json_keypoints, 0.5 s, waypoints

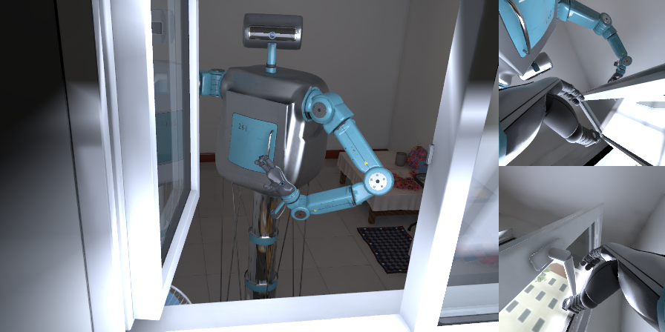R 574 -37 1771, 23 97 -6, -4 8 100, 75, tips 15 2 124, 21 92 125, 4 92 125. L 295 178 1454, 89 3 46, 34 62 -71, 70, tips 15 -4 124, 21 -89 126, 4 -89 125. Camera 1508 992 2120, -75 -53 -40, -59 80 4
{"right": {"points": [546.6, -153.5, 1778.4, 575.5, -40.4, 1723.1, 571.8, -33.2, 1818.1], "thumb": [15.5, 1.6, 124.1], "index": [21.4, 91.8, 125.0], "middle": [3.8, 92.1, 125.1]}, "left": {"points": [188.2, 173.8, 1398.3, 310.2, 205.8, 1421.6, 279.1, 150.0, 1485.5], "thumb": [14.6, -4.0, 124.2], "index": [21.1, -89.4, 125.8], "middle": [3.9, -89.5, 125.4]}}

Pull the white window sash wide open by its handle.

{"right": {"points": [492.7, -251.9, 1796.7, 546.7, -148.6, 1741.1, 544.4, -140.3, 1836.3], "thumb": [14.6, 0.0, 123.8], "index": [22.3, 92.2, 125.7], "middle": [3.9, 91.8, 125.6]}, "left": {"points": [188.7, 173.7, 1398.8, 310.6, 205.7, 1422.1, 279.5, 149.8, 1486.2], "thumb": [14.7, -4.0, 124.2], "index": [21.1, -89.6, 125.8], "middle": [3.9, -89.7, 125.4]}}
